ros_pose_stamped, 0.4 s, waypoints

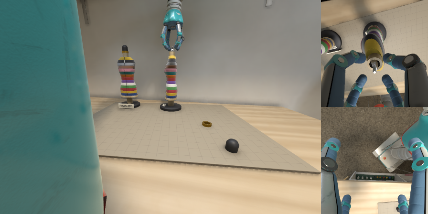R 312 -221 369, -28 -20 -94, -9 98 -19, 126, tips 0 -73 123, 72 0 123, 0 72 123, -72 0 123. L 480 492 293, -1 0 -100, 99 -16 -1, 41, tips 0 27 123, 27 0 123, 0 -27 123, -27 0 123. Base. Head 56 18. Camera 130 77 189, 54 78 -31, 82 -57 0
right_pose: {position: {x: 0.3119, y: -0.2209, z: 0.3686}, orientation: {x: 0.032, y: -0.984, z: 0.099, w: 0.147}}
right_gripper: {position: 0.1261}
right_thumb: {thumb_x: 0.0000, thumb_y: -0.0725, thumb_z: 0.1232}
right_index: {index_x: 0.0724, index_y: 0.0000, index_z: 0.1233}
right_middle: {middle_x: 0.0000, middle_y: 0.0724, middle_z: 0.1233}
right_ring: {ring_x: -0.0724, ring_y: 0.0000, ring_z: 0.1233}
left_pose: {position: {x: 0.4797, y: 0.4919, z: 0.2928}, orientation: {x: -0.762, y: -0.648, z: 0.003, w: 0.003}}
left_gripper: {position: 0.0407}
left_thumb: {thumb_x: 0.0000, thumb_y: 0.0268, thumb_z: 0.1232}
left_index: {index_x: 0.0273, index_y: 0.0000, index_z: 0.1230}
left_middle: {middle_x: 0.0000, middle_y: -0.0273, middle_z: 0.1234}
left_ring: {ring_x: -0.0271, ring_y: 0.0000, ring_z: 0.1228}
base: {forward: 0.0000, left: 0.0000, turn_left: 0.000}
head: {pan: 0.969, tilt: 0.318}

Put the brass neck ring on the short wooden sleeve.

right_pose: {position: {x: 0.3120, y: -0.2218, z: 0.3687}, orientation: {x: 0.032, y: -0.985, z: 0.097, w: 0.141}}
right_ring: {ring_x: -0.0723, ring_y: 0.0000, ring_z: 0.1233}
left_pose: {position: {x: 0.4890, y: 0.4512, z: 0.3234}, orientation: {x: -0.765, y: -0.645, z: 0.003, w: 0.000}}
left_gripper: {position: 0.0413}
left_thumb: {thumb_x: 0.0000, thumb_y: 0.0267, thumb_z: 0.1232}
left_index: {index_x: 0.0274, index_y: 0.0000, index_z: 0.1230}
left_middle: {middle_x: 0.0000, middle_y: -0.0275, middle_z: 0.1234}
left_ring: {ring_x: -0.0265, ring_y: 0.0000, ring_z: 0.1227}
base: {forward: -0.0003, left: 0.0000, turn_left: 0.000}
head: {pan: 0.967, tilt: 0.320}
